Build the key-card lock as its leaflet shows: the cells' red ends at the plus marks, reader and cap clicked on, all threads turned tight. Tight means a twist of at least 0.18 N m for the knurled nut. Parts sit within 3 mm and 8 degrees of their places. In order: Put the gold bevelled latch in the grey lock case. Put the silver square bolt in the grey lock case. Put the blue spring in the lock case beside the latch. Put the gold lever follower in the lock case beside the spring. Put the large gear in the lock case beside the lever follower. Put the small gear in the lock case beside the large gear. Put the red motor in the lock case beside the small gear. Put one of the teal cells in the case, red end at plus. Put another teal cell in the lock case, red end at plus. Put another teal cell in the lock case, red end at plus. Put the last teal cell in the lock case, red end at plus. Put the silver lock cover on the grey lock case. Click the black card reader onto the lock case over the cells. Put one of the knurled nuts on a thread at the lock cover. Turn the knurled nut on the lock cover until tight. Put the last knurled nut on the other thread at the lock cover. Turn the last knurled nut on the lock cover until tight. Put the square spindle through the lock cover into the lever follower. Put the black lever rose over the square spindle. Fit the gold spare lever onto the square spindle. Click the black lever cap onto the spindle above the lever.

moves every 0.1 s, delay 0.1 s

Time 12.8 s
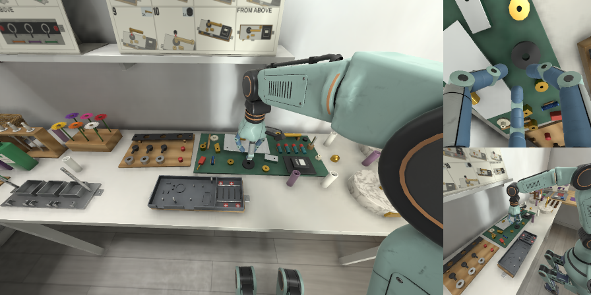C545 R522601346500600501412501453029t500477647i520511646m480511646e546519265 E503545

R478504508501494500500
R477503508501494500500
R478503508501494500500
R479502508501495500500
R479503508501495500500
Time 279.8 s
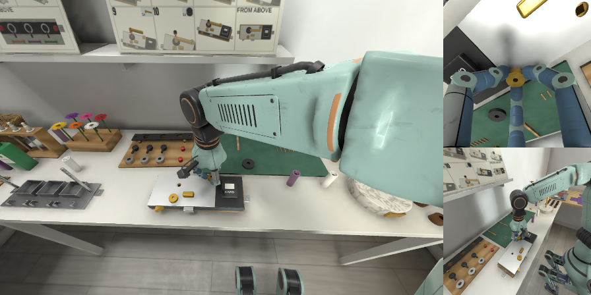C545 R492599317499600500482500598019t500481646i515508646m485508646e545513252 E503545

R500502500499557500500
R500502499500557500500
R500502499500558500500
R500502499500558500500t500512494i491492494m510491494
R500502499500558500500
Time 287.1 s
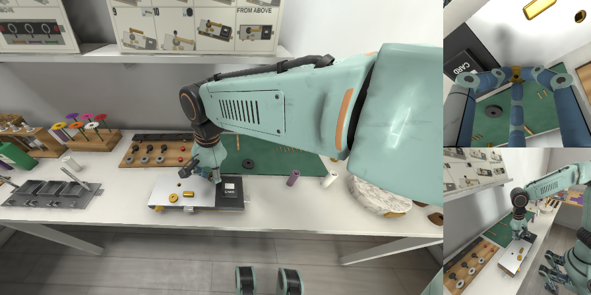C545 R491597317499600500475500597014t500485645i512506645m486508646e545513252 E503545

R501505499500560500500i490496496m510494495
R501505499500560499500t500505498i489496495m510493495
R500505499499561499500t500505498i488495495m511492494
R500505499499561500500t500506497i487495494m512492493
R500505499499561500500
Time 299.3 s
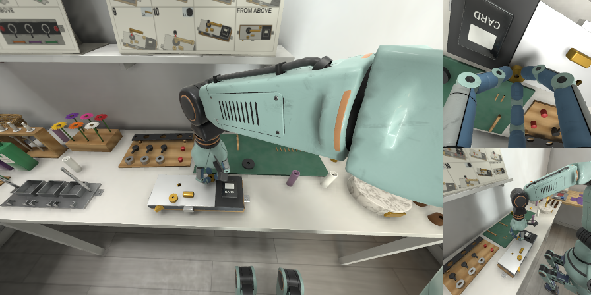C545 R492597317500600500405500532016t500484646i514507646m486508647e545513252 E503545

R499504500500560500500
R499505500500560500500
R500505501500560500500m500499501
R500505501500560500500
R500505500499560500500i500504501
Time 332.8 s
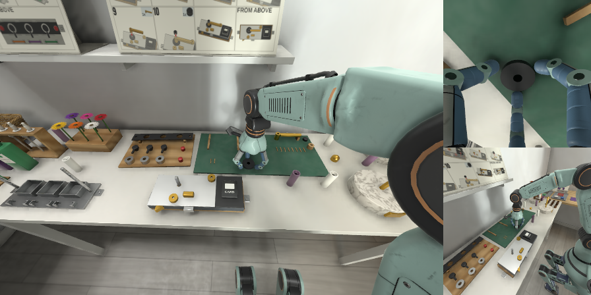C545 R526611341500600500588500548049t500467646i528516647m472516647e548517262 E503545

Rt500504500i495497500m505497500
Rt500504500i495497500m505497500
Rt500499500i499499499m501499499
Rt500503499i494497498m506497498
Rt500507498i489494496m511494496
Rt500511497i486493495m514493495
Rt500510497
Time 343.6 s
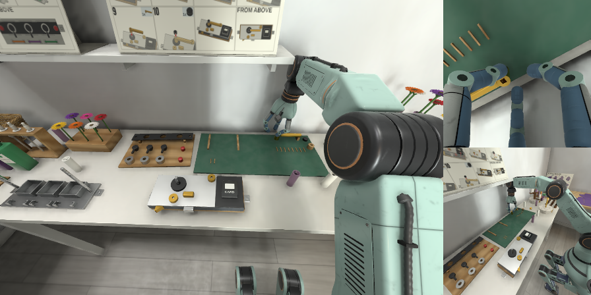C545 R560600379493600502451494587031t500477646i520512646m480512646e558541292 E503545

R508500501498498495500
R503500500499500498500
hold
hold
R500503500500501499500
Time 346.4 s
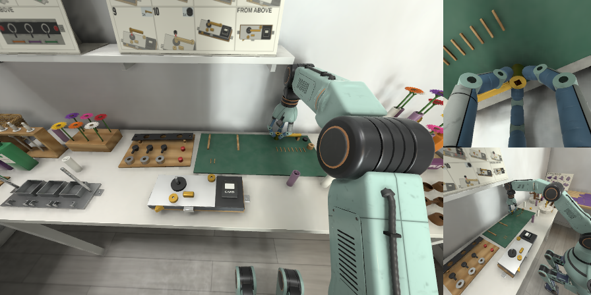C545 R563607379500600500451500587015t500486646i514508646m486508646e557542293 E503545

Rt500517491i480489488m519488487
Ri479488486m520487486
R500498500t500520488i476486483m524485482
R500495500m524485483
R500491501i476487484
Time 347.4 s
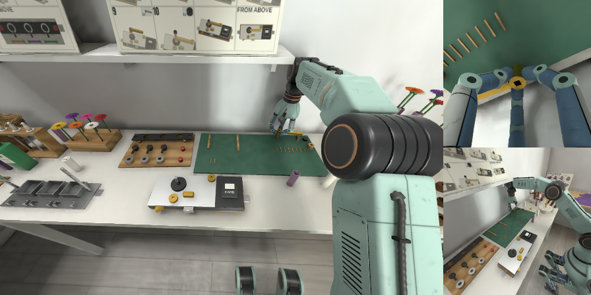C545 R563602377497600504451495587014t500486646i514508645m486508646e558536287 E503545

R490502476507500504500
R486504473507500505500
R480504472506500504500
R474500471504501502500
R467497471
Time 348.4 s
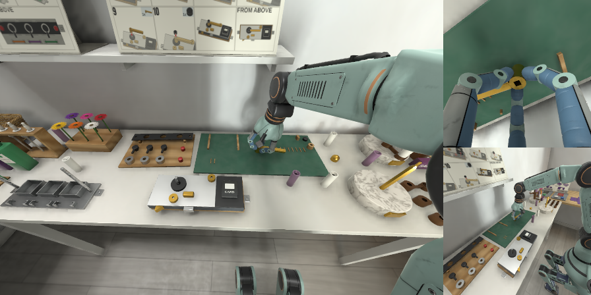C545 R531599348493599513452485587014t500486646i514508645m486508646e550515257 E503545

R446484474495500498500
R446484473495500498500
R447484472496500498500
R447484472496500499500
R449484473496500499500
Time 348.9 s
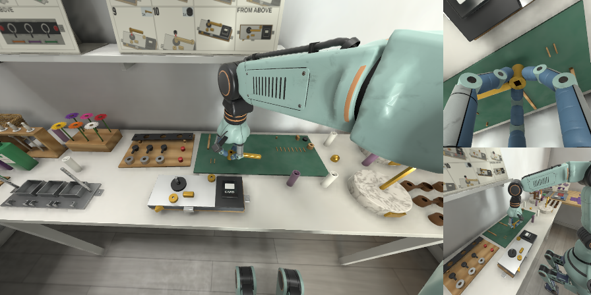C545 R502591333498600506452494588014t500486646i514508645m486508646e545514255 E503545

R452485474496500499500t500520489i477487485m524484482
R454487475
R458489476498500500500
R463491477498500500500
R468493480498500500500
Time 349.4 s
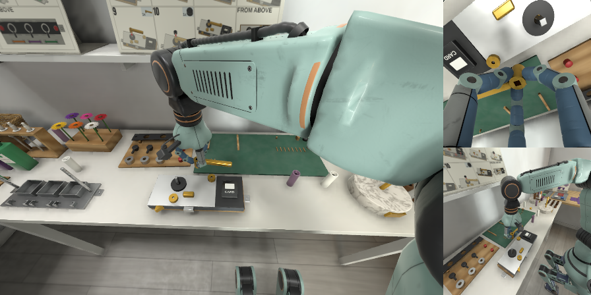C545 R478584319500600502452499588014t500486646i513508645m486508646e538516256 E503545

R474496484
R480500487
R488502492499500501500
R495501497
hold
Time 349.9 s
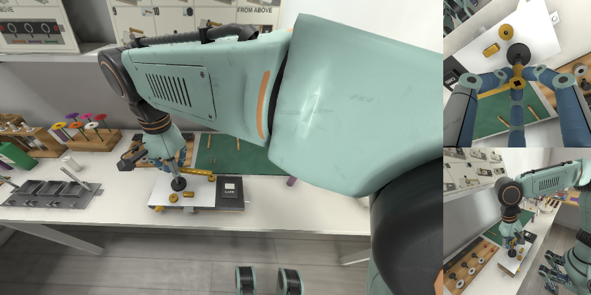C545 R467583312499600500452500588014t500486646i513508645m486508646e534517257 E503545

hold
hold
hold
R499501499500499498500
R499502499499496496500
R499504500499494496500
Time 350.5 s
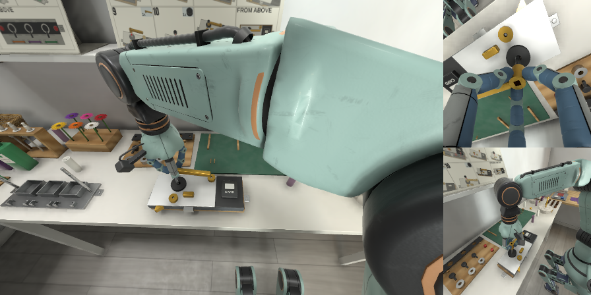C545 R466583311502600499450502586014t500486646i513508645m486508646e533517257 E503545

R500505500499495497500
R500505499500497498500
R499505499
R500505500
R500504500
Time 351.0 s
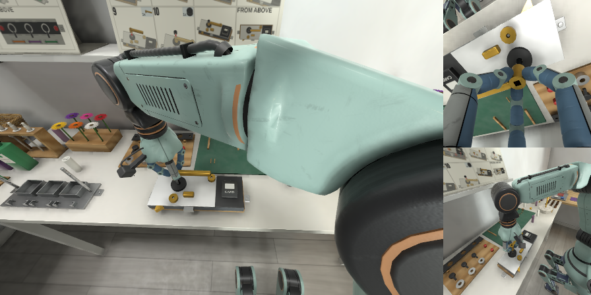C545 R466586311505600499446504584014t500486646i513508645m486508646e531518258 E503545

R500504500i478487486m525485482
R500505500
R500505500
R500505500
R500505499
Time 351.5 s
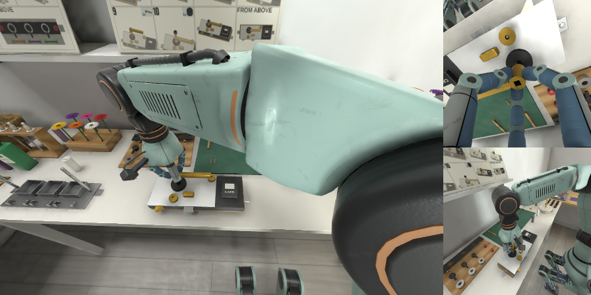C545 R466589311505600499446504584014t500486646i514508645m486508646e531518258 E503545

R500504499
R500504500
R500505500
R500505500
R500505500
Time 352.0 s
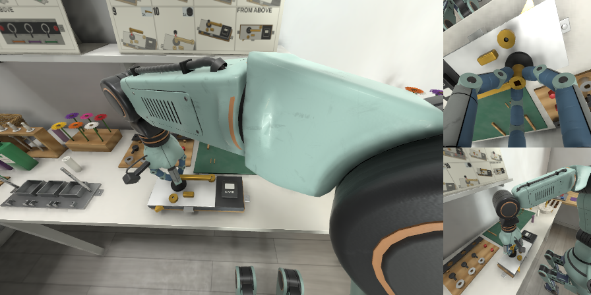C545 R466592311505600499446504584014t500486646i514508645m486508646e531518259 E503545

R500505500
R500505500
R500503500
R500502500
hold
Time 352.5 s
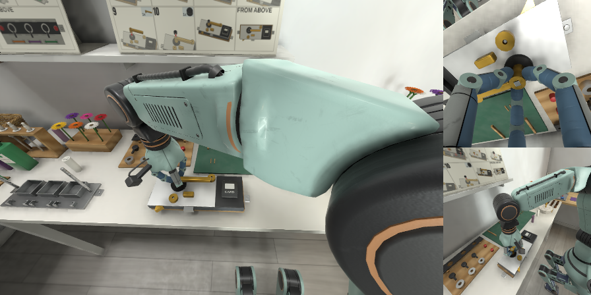C545 R466594311505600499446504584014t500486646i514508645m486508646e531518259 E503545

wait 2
R500500500t500510495i489493494m514492492
Rt500501500i499500500m501500500
Rt500498500i502501500m498501500
Rt500496500i503502500m497502500
R500501500t500492500i506503500m495503500
Rt500492500i506504501m495503500
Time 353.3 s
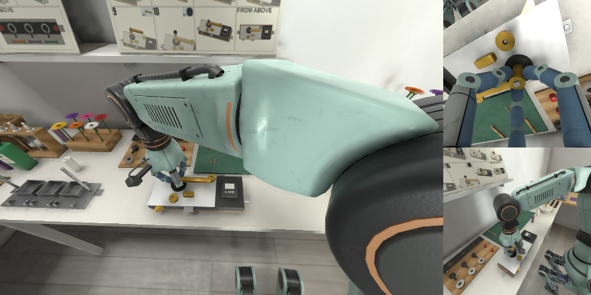C545 R466594311505600499446504584021t500482647i516509645m483510646e531518259 E503545

Rt500495500i503502501m497502500
hold
R500499500
R500497500
R500495500
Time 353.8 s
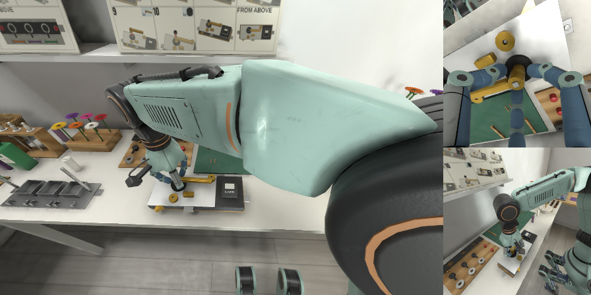C545 R466594311505600499446504584031t500476647i520512646m479512646e531518259 E503545

R500493500
R500491500
R500489500
R503489501500501500500
R508491503
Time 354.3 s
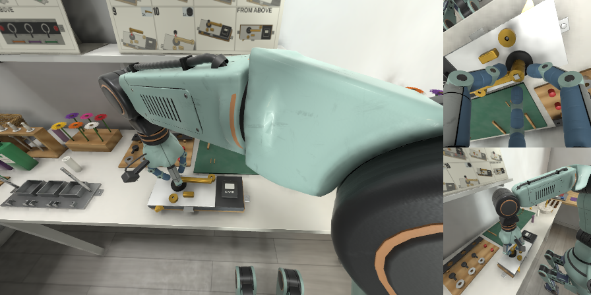C545 R467589311505600499446503584031t500476647i520512646m479512646e531518258 E503545

R515493505500502501500
R522495506500504502500
R528496508500505501500
R532498510500506501500
R535500512501508501500
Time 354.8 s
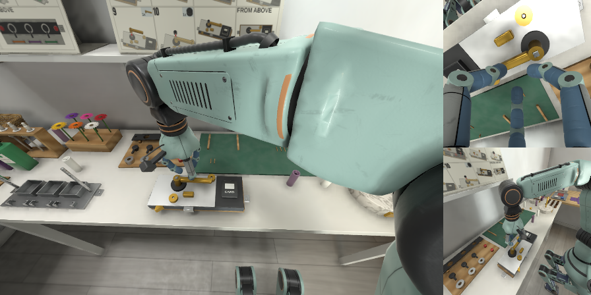C545 R479586315502600499452502588031t500476647i520512646m479512646e539515255 E503545

R539500513501509501500
R542501514501510501500
R545503515501510500500
R548504516501511500500
R549505517501512501500
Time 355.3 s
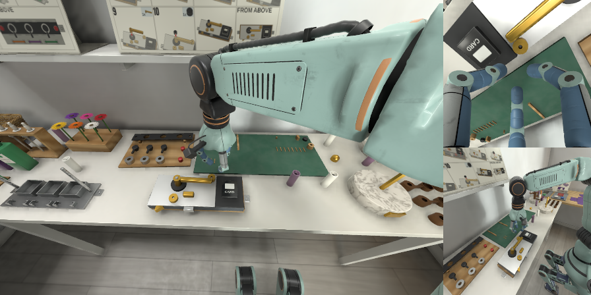C545 R503587323500600500470500595031t500476647i520512646m479512646e548512250 E503545

R551506518500513500500
R552506519501513500500
R553507520501513500500
R552508520501514500500
R552509523501514500500
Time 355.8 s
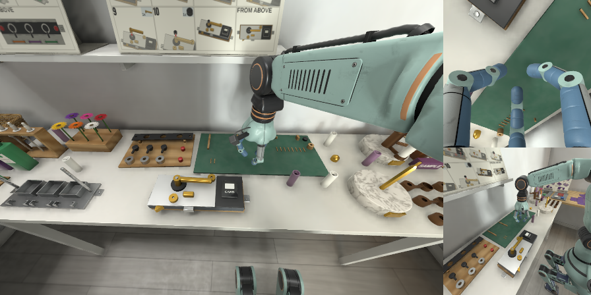C545 R531591334498600501495499600031t500476647i520512646m479512646e552512250 E503545

R552508523501514500500
R552508524501513500500
R551509525500513499500
R548509527500513499500
R546509529500513499500
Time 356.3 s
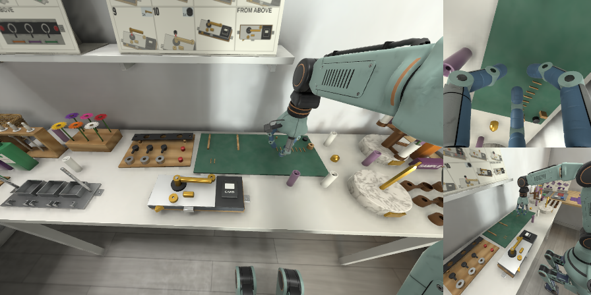C545 R559596347497600502520499598031t500476647i520512646m479512646e555517261 E503545

R543509529500512499500
R541509529500512499500
R539509529500511499500
R535509529500510499500
R531508527500509499500
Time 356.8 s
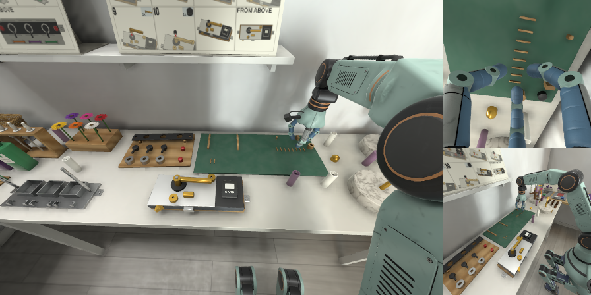C545 R580600363498600501540500592031t500476647i520512646m479512646e563528278 E503545

R529508526500508499500
R525508523500507499500
R521507521499506499500
R516506518500504499500
R513506514500503500500
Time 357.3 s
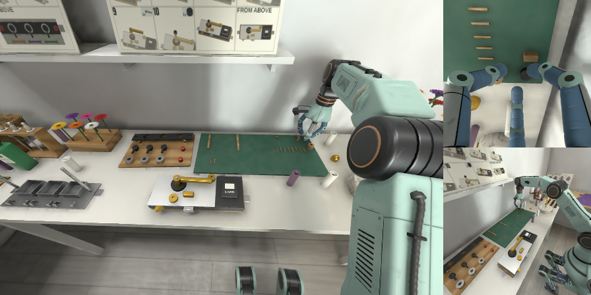C545 R593604375499600500551501586031t500476647i520512646m479512646e570544292 E503545

R508504508
R503503504
hold
hold
R500502499500500499500
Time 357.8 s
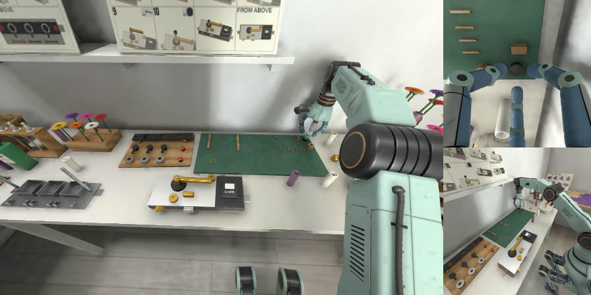C545 R595605377499600500552501585031t500476647i520512646m479512646e572548294 E503545

R501504499
R501507499501500499500
R501509500
R500509500
R500508500
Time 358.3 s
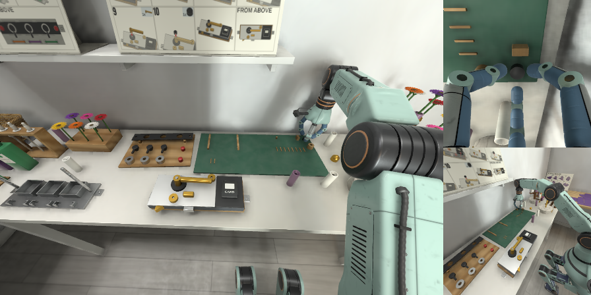C545 R596609377500600501552499585031t500476647i520512646m479512646e571547294 E503545

R500506500
R500504500
hold
hold
Rt500505500i496497500m504498500
hold
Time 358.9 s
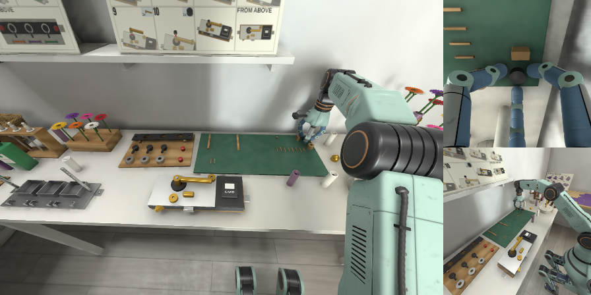C545 R596611377500600501552499585030t500477647i520511647m480512646e571547294 E503545

Rt500505500i496497500
Rt500505500i496498500m504498500
Rt500505500i496498500m504498500
Rt500505500i495498500m504498500
Rt500502499i497498499m502499499
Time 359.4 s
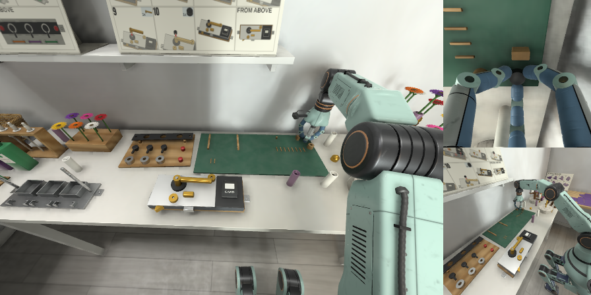C545 R596610377500600501552499585019t500484647i515509647m484510647e571547294 E503545

Rt500505497i493496496m506496496
Rt500508495i489494493m510494494
Ri489494494
Rm510494495
hold
hold
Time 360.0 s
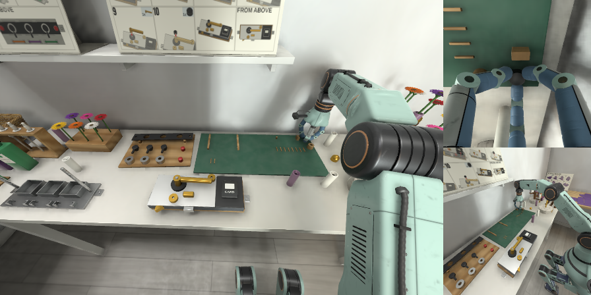C545 R596611377500600501552499585017t500484646i514508646m485509646e571547294 E503545

R500498500
R500496500
R500493500
R499490499
R497488496500499500500
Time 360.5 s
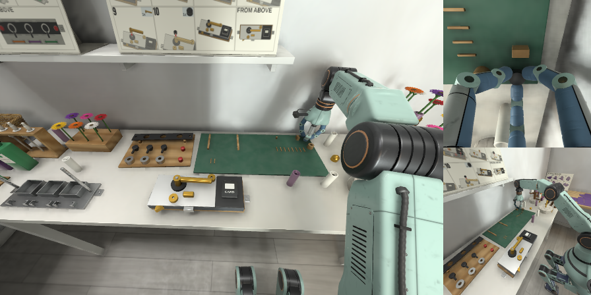C545 R596608377500600501552499585017t500484646i514508646m485509646e571546293 E503545

R494487492500498500500
R489488486500497500500
R485489483500495500500
R480490480501493500500
R475491478501492501500
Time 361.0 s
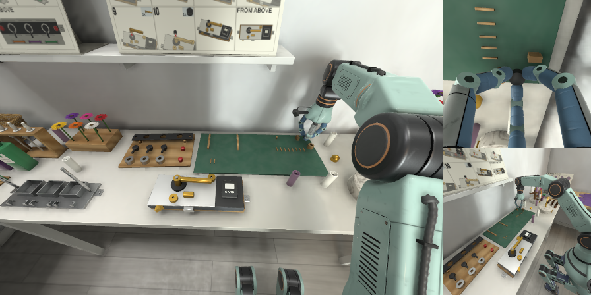C545 R589602369500600502545498589017t500484646i514508646m485509646e566535285 E503545

R470492475501491501500
R467494474500489500500i491493495m510495495
R463494473500488500500
R460494472500487500500
R457495472500486500500
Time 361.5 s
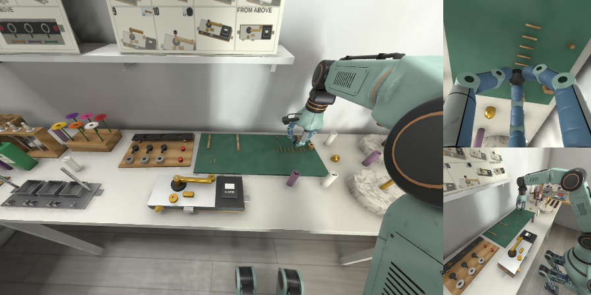C545 R570598355500600503526497597017t500484646i514508646m485509646e558521269 E503545

R454495473500486501500
R452494475500486501500
R450493475499485500500
R448493476498484500500
R448493478498484500500
